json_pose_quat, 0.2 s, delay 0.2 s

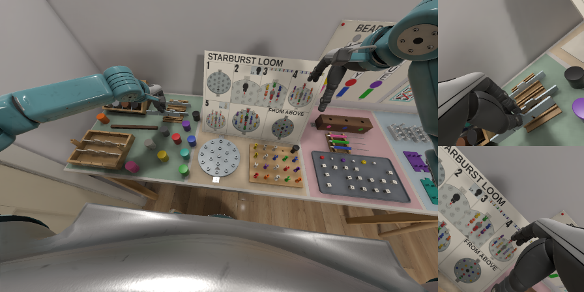R 495 -222 261, 0 0 -100, 100 0 0, 96, tips 15 -12 123, 21 106 124, 4 106 125. L 541 288 89, 1 0 -100, -99 -12 -1, 0, tips 15 -39 124, 21 -53 126, 4 -55 125. Base. Camera 139 7 532, 49 6 -87, 11 -99 0
{"right": {"position": [0.495, -0.222, 0.261], "rotation": [0.000, -0.707, -0.707, 0.000], "gripper": 0.096, "thumb": [0.015, -0.012, 0.123], "index": [0.021, 0.106, 0.124], "middle": [0.004, 0.106, 0.125]}, "left": {"position": [0.541, 0.288, 0.089], "rotation": [0.004, -0.748, 0.663, -0.001], "gripper": 0.000, "thumb": [0.015, -0.039, 0.124], "index": [0.021, -0.053, 0.126], "middle": [0.004, -0.055, 0.125]}, "base": [0.000, 0.000, 0.000]}

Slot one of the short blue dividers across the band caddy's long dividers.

{"left": {"position": [0.505, 0.342, 0.101], "rotation": [0.007, -0.840, 0.542, 0.001], "thumb": [0.015, -0.042, 0.123], "index": [0.021, -0.051, 0.125], "middle": [0.003, -0.054, 0.124]}}
